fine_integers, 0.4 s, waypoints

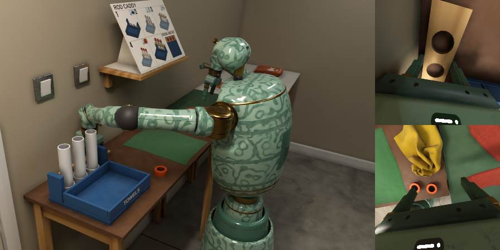R 358 -338 175, 19 1 -98, 1 -100 -1, 110. L 631 310 18, 5 0 -100, -100 1 -5, 64. Base. Camera -264 1322 805, 37 -83 -42, -90 -43 7
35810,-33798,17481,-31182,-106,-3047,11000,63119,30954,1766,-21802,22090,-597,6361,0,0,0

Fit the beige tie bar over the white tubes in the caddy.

35801,-33801,17484,-31182,-105,-3047,11000,62438,32114,7153,-21603,21861,-1038,5360,5,0,0
